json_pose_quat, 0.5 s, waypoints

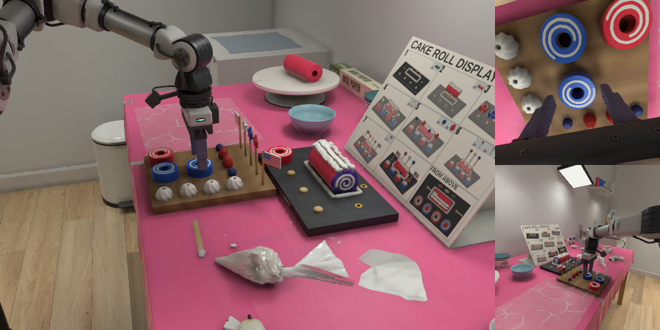R 609 131 817, 1 0 -100, 2 100 0, 67. Base. Camera 455 -801 1280, 24 86 -46, 96 -28 -1
{"arm": {"position": [0.609, 0.131, 0.817], "rotation": [0.004, 0.009, 1.000, 0.001], "gripper": 0.067}, "base": [0.000, 0.000, 0.000]}

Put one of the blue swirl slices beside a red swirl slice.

{"arm": {"position": [0.609, 0.131, 0.794]}, "base": [0.000, 0.000, -0.001]}
